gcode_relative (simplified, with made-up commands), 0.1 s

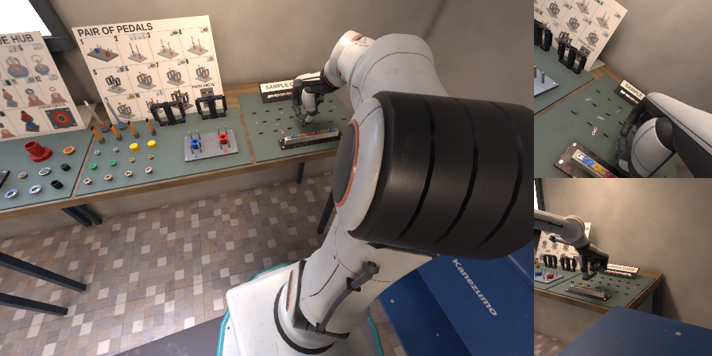R 556 -214 48, 5 4 -100, 100 -8 5, 0, tips 24 55 155, 27 77 156, 9 63 91, -14 60 81, -30 58 75. Base. Camera 12 109 510, 59 -21 -78, -36 -93 -1

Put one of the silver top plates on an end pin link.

G91 G1 X-11.0 Y13.1 Z-0.8 A-0.2 B-0.4 C-1.0 S0.5
